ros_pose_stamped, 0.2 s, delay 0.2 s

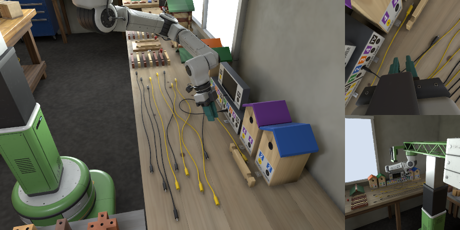R 744 -174 99, 29 -31 -90, -74 -67 -1, 21. Base. Camera 422 -940 712, 15 79 -60, 98 -19 0
pose: {position: {x: 0.7439, y: -0.1739, z: 0.0990}, orientation: {x: 0.892, y: -0.395, z: 0.202, w: 0.086}}
gripper: {position: 0.0206}
base: {forward: 0.0000, left: 0.0000, turn_left: 0.000}

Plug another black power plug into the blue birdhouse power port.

pose: {position: {x: 0.7203, y: -0.2232, z: 0.0982}, orientation: {x: 0.819, y: -0.531, z: 0.182, w: 0.118}}
base: {forward: -0.0001, left: 0.0000, turn_left: 0.000}
